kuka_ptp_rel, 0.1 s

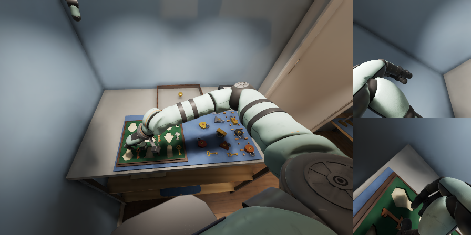R joints 73 42 -83 110 72 -49 37, 406 14 52, 0 0 -100, 37 93 0, 11, tips 14 23 90, 14 56 92, 5 36 61. L joints 150 42 -102 83 133 -100 100, 480 28 515, 13 15 -98, -98 -10 -15, 81, tips 13 10 103, 18 -89 104, 3 -90 105. Torso joints 288. Base. Head -22 45. Camera 110 -31 563, 60 -27 -76, -38 -93 3

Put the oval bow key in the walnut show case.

R: PTP_REL {A1 1.12, A2 3.13, A3 -0.82, A4 1.51, A5 6.38, A6 1.74, A7 -9.43}
R: GRIP(13.7)
